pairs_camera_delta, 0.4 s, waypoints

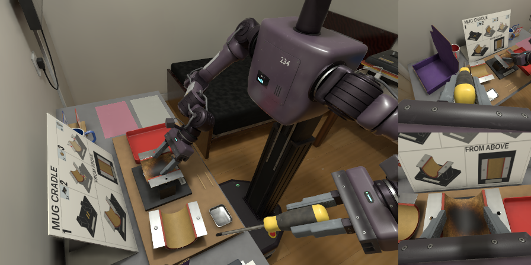R -132 105 774, -68 70 22, -44 -63 64, 71. L 164 145 377, -83 36 43, 10 -66 74, 29. Base. Camera 735, 8 -74 -67

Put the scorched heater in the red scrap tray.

R: position x=-10 y=-61 z=-6 rotation rx=-0.2 ry=+0.0 rz=+0.1 grip=+8 | L: position x=+1 y=+0 z=+0 rotation rx=+0.0 ry=-0.1 rz=+0.1 grip=-29 | base forward=+0 left=+0 turn_left=+0.0
